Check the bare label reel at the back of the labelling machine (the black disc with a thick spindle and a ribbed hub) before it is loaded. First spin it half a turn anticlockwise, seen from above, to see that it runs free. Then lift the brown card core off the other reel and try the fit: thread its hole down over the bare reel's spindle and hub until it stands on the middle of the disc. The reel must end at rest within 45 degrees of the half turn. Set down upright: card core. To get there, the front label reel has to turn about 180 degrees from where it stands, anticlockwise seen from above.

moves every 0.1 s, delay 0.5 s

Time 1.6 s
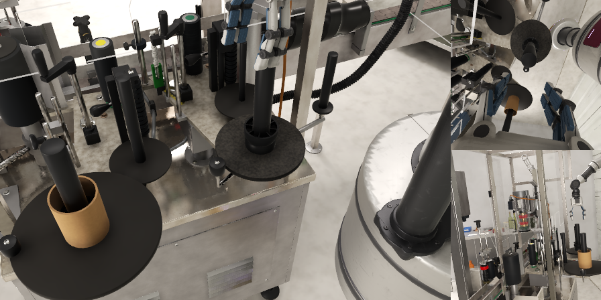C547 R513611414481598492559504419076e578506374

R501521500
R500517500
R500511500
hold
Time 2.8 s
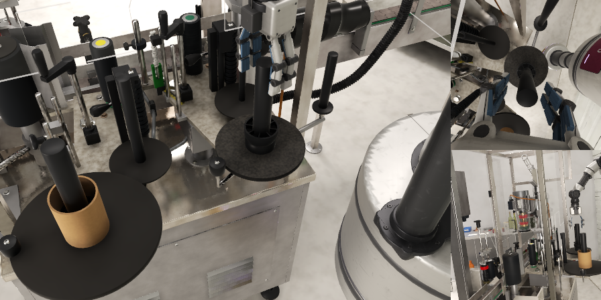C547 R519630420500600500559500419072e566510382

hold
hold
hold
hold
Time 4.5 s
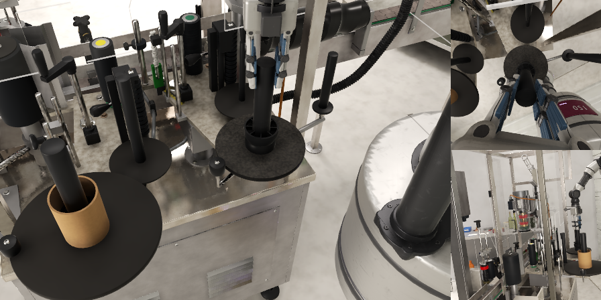C547 R519630419500600500599500510034e566510382

R499500500500448501500
R499500500500447500500
R499500500500448500500
R499500500500452500500
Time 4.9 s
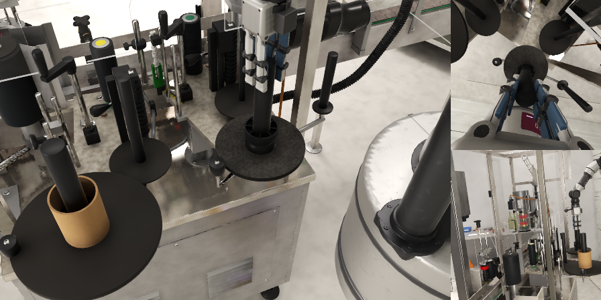C547 R519630419501600500566500575034e566510382

R499500500500457500500
R499500500500467500500
R499500500500477500500
R499500500500488500500
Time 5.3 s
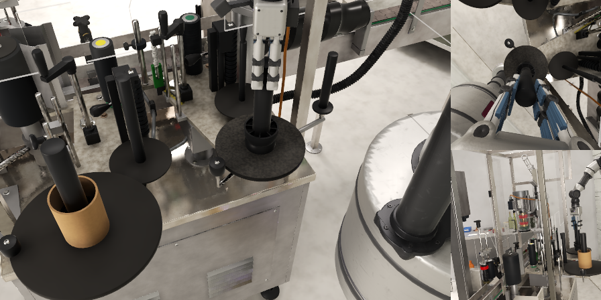C547 R519630419500600500498500600034e566510382

hold
hold
R499499500500500500540
R499496501500500501540
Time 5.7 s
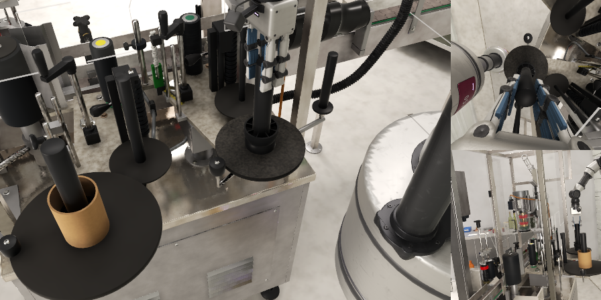C547 R519630419500600500446500584034e566510382

R499488501501501502540
R498478500503501505540
R494464497504500509540
R487457492504500513540
R474468481499500515540
R463484472494499515540
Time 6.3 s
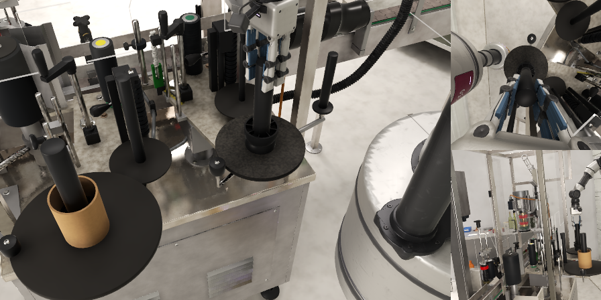C547 R519630419500600500440500580034e567510381

R457496468490499515540
R456503467488500515540
R458509467486502514540
R459513467485503513538
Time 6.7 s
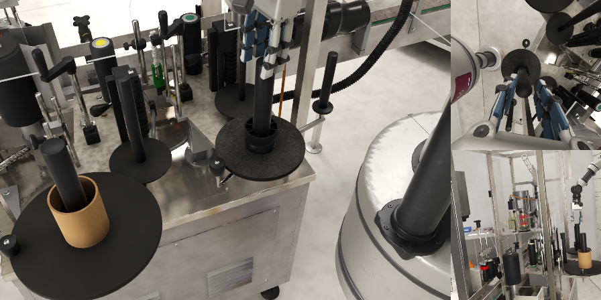C547 R517619418490599504441490580048e575506374

R459518468485505512500
R459522468486507511500
R460526469487508510500
R462528470489508508500
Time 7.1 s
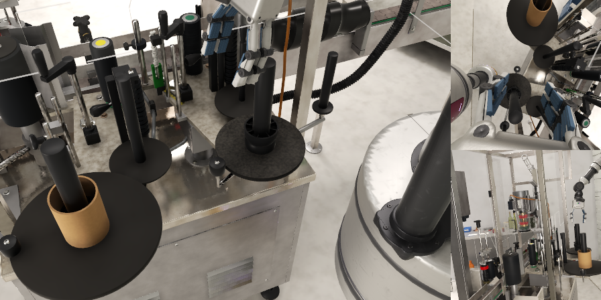C547 R501615406470595494442487581083e575506372

R462530472491508506500
R461532474494507505500
R461533475496507504500
R461534476498506504500
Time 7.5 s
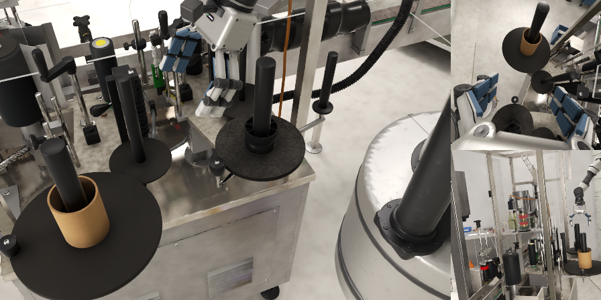C547 R484621393454586479449494586117e565510377

R461533478499502504500
R463532481500499504500
R466529485500498503500
R470526486500499502500
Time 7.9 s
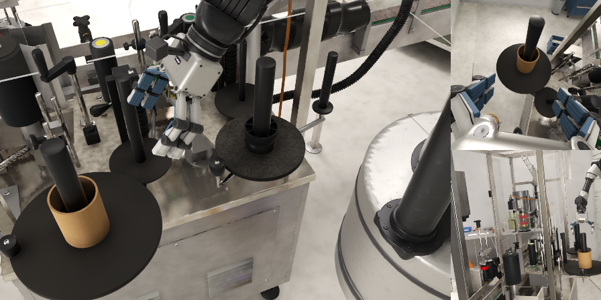C547 R468633382444579474459501591120e549517379

R475523488
R479520490
R482516492
R484513493
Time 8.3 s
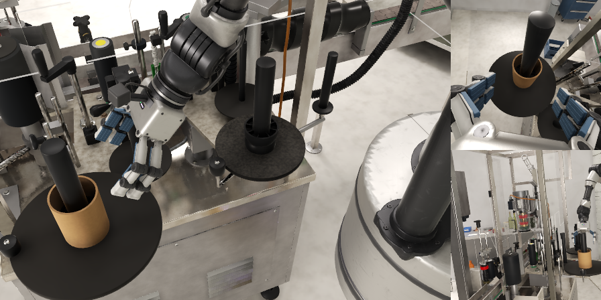C547 R452646373439575475462501593120e534528378

R488511494
R491509496
R495505498
R498502499
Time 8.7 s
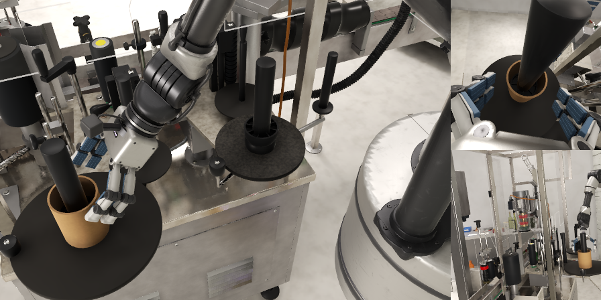C547 R441655369439575474461500592120e524538376

hold
hold
R500500500500500500460
R500500499500500500460
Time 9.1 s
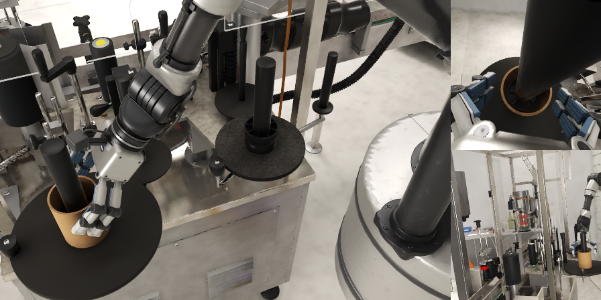C547 R436660366438574474461500592120e520543375

R500500499500500500460
hold
hold
hold
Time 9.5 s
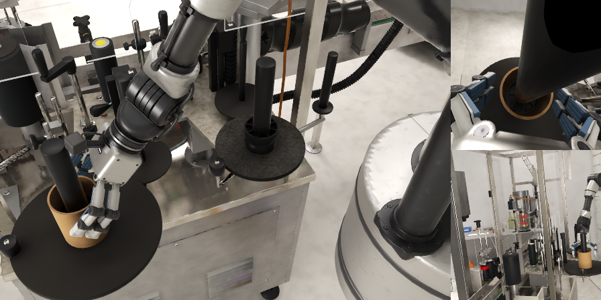C547 R436660366438574474461500592120e519544374

hold
hold
hold
R500493500
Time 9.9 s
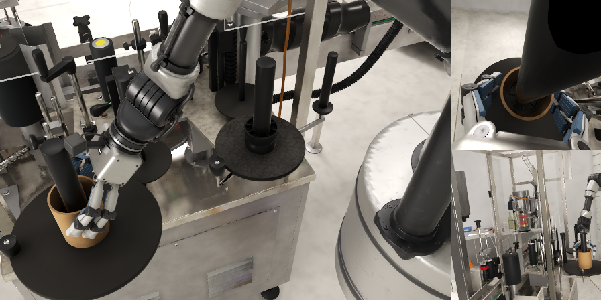C547 R436660366438574474461500592096e519544374

R500485500500500500496
R500478500
R501476500
R500472500
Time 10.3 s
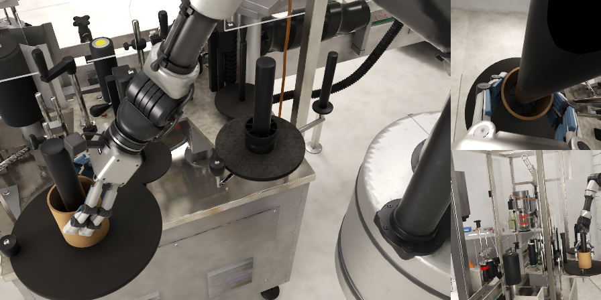C547 R436660366438574474461500592083e519544374

R499469500
R500462500
R500455500
R500449500
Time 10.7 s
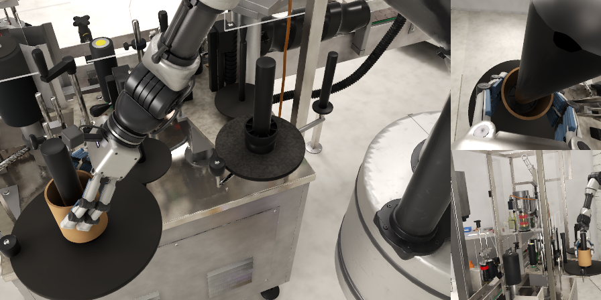C547 R436655366438574474461500592083e522540374

R500447500
R500446500
R500449500
R499452500
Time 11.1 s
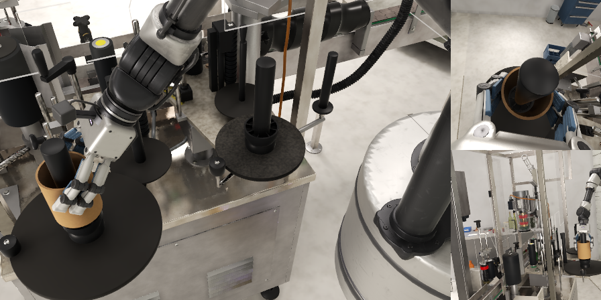C547 R436642366438574474461500592083e528532373

R499459500
R499469500
R499479500
R499489500
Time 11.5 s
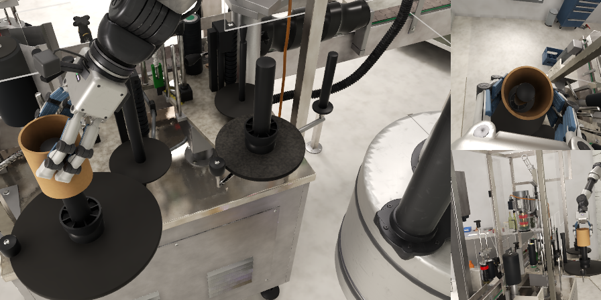C547 R436621366438574474461500592083e539522371

hold
hold
R505494504
R512488509500501500500
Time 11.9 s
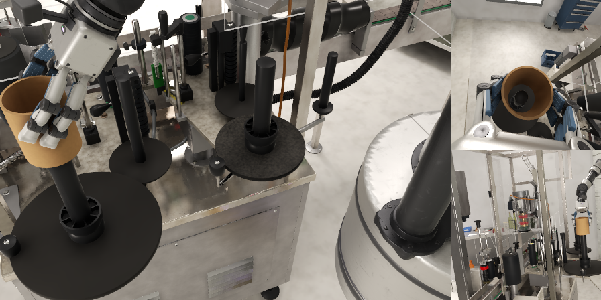C547 R436604366438574474461500592083e547517369

R522485518500502500500
R530489525500503500500
R537493531500504500500
R542497534500504499500
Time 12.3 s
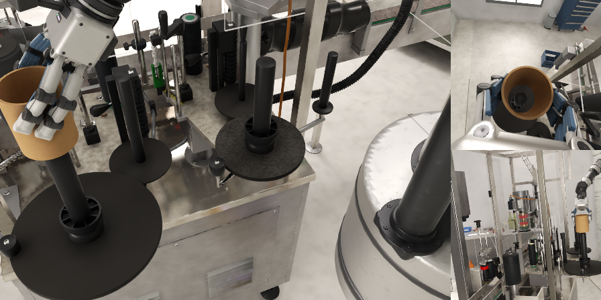C547 R435602366438574474461500592083e547517369

R545500534500505499500
R546501533500505499500
R545501530500505500500
R543500528500505500500
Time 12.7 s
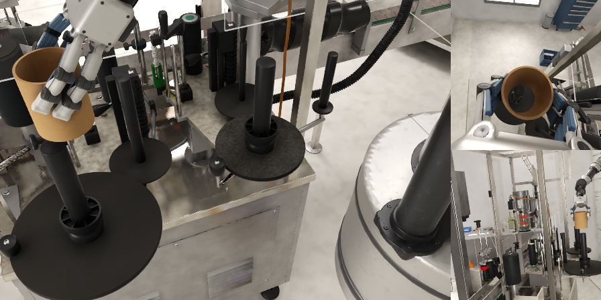C547 R443597372437574476464500593083e555513370

R540501526500505499500
R538501524500505499500
R536501522500504499500
R535501520500504499500
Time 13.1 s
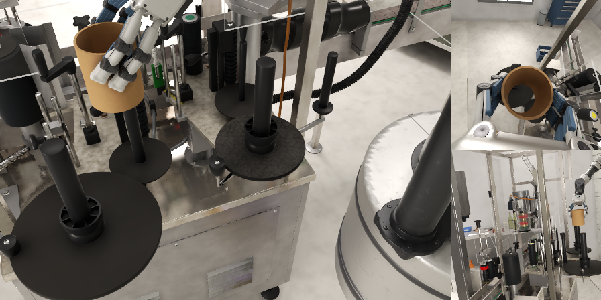C547 R461596386436574480470500595083e568508371

R534501519501505499500
R533501518501505499500
R532500518500505499500
R532500518500505499500
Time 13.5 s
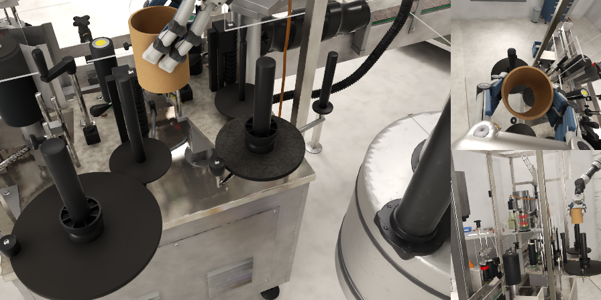C547 R477596396434574484476500597083e578505369

R531501519500505500500
R531502518500505500500
R530502517500505500500
R529502516500505499500
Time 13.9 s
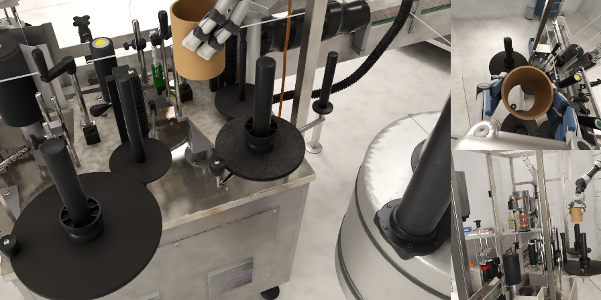C547 R491596404434574489483500598083e586504366

R525503515500505499500
R521504513500504499500
R516506510500503499500
R511507507500502499500
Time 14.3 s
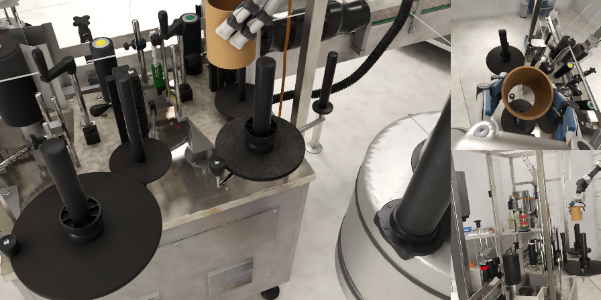C547 R506596412433574493490500600083e591504362

R506506503
hold
R500500500
hold
